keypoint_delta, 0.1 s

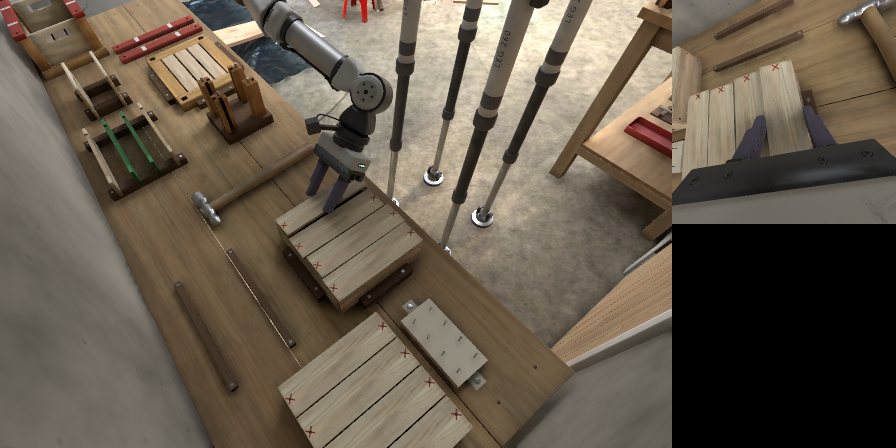R -74 608 455, -48 73 -49, -59 14 80, 52. Base. Camera 686, -6 84 54, 100 7 0

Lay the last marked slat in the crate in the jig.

R500500500509497488491503512
